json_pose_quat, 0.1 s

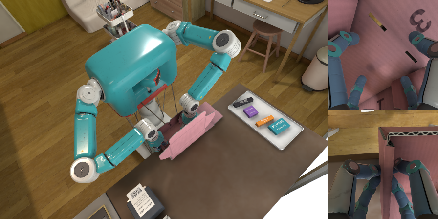R 327 -149 800, 1 14 -99, 76 65 9, 10, tips 0 -10 118, 13 0 119, 0 13 119, -12 0 120. L 364 41 797, 0 0 -100, 7 100 0, 90, tips 0 54 123, 51 0 123, 0 -50 124, -51 0 123. Base. Camera 741 -309 1739, -49 28 -82, 66 74 -14
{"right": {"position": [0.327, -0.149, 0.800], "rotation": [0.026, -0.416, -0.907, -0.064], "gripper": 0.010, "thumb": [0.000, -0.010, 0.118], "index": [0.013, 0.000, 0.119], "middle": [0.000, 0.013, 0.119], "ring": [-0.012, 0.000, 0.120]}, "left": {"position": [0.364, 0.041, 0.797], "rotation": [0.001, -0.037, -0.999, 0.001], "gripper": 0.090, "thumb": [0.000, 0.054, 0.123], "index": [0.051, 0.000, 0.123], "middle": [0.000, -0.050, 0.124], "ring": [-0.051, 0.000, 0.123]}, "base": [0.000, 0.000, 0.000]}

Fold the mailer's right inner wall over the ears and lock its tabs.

{"right": {"position": [0.327, -0.149, 0.797], "rotation": [0.027, -0.416, -0.907, -0.063], "gripper": 0.000, "thumb": [0.000, 0.012, 0.100], "index": [-0.019, 0.000, 0.090], "middle": [0.000, -0.019, 0.090], "ring": [0.023, 0.000, 0.086]}, "left": {"position": [0.363, 0.038, 0.811], "rotation": [0.000, -0.037, -0.999, 0.000], "gripper": 0.098, "thumb": [0.000, 0.056, 0.123], "index": [0.073, 0.000, 0.118], "middle": [0.000, -0.055, 0.124], "ring": [-0.074, 0.000, 0.119]}}
